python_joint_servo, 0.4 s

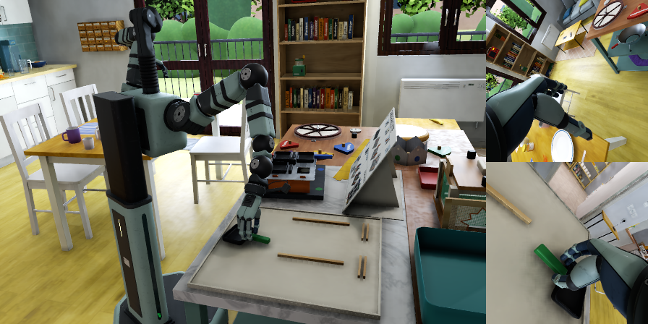R joints 149 47 -81 112 12 -11 79, -31 -619 884, 0 0 -100, -96 -28 0, 29, tips 13 18 104, 20 59 105, 5 60 105, -9 33 56. L joints 160 -7 -86 110 -78 -31 -15, 345 422 1201, 0 0 -100, -100 0 0, 81, tips 13 10 103, 18 -89 104, 3 -89 105, -11 -90 102. Torso joints 719. Base. Camera -741 -1392 1518, 62 70 -36, 73 -68 -5
right.servo_j([2.597, 0.825, -1.408, 1.957, 0.215, -0.196, 1.379])
right.gripper.move(0.029)
right.move_thumb(0.013, 0.018, 0.104)
right.move_index(0.020, 0.059, 0.105)
right.move_middle(0.005, 0.060, 0.105)
right.move_ring(-0.009, 0.033, 0.056)
left.servo_j([2.799, -0.126, -1.493, 1.915, -1.359, -0.541, -0.254])
left.gripper.move(0.081)
left.move_thumb(0.013, 0.010, 0.103)
left.move_index(0.018, -0.089, 0.104)
left.move_middle(0.003, -0.089, 0.105)
left.move_ring(-0.011, -0.090, 0.102)
torso.move(0.719)
base.move(0.000, 0.000, 0.000)

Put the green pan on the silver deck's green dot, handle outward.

right.servo_j([2.592, 0.837, -1.401, 1.951, 0.218, -0.190, 1.383])
right.gripper.move(0.017)
right.move_thumb(0.013, 0.023, 0.104)
right.move_index(0.020, 0.051, 0.105)
right.move_middle(0.005, 0.052, 0.105)
